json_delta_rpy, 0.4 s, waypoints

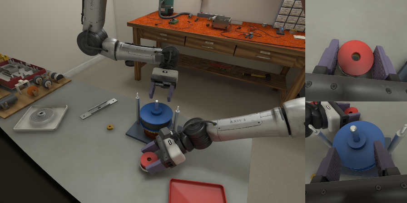R 57 2 148, 80 37 -47, 42 -91 0, 58. L 237 105 44, 72 -51 -47, -58 -82 0, 56. Base. Camera 494 321 531, -62 -50 -61, -64 77 2

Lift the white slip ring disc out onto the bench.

{"right": {"position": {"x": 24.2, "y": 10.4, "z": -9.0}, "rotation": {"roll": 0.0, "pitch": 0.4, "yaw": 0.2}}, "left": {"position": {"x": 0.7, "y": -0.6, "z": -10.5}, "rotation": {"roll": 0.1, "pitch": 0.0, "yaw": 0.6}, "grip": 0.49}, "base": {"forward": -0.1, "left": -0.1, "turn_left": 0.0}}
